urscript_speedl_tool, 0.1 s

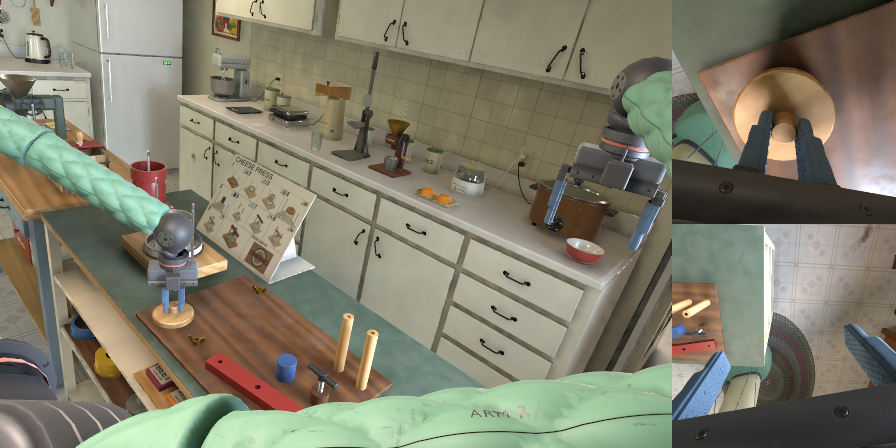R 435 234 639, 0 100 0, 88 0 -48, 110. L -302 705 943, 0 100 0, 97 0 26, 23. Base. Camera 749, 6 41 91, 99 -15 0

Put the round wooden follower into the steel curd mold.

speedl(in_tool([0.000, 0.000, 0.000, 0.00, 0.00, 0.00]), a=5) # right
rq_move(0) # right
speedl(in_tool([0.000, 0.002, -0.025, 0.00, 0.00, 0.00]), a=5) # left
rq_move(255) # left
set_base([0.000, 0.000, 0.00])
